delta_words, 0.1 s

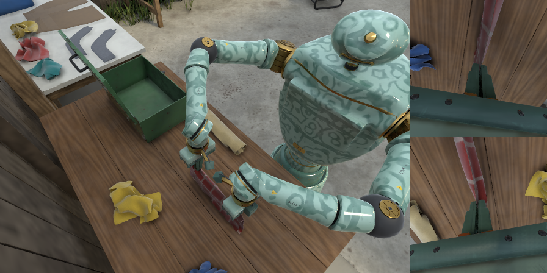R -40 720 397, -3 100 -3, -78 -4 -62, 2. L 90 722 235, -2 100 -2, 78 3 63, 2. Base. Camera 863, -2 81 59, 100 2 0

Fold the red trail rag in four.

R right 12 down 19 away 10 tipnear 2 tipleft 2 close 2 L right 12 down 19 away 10 tipnear 2 tipleft 2 close 2
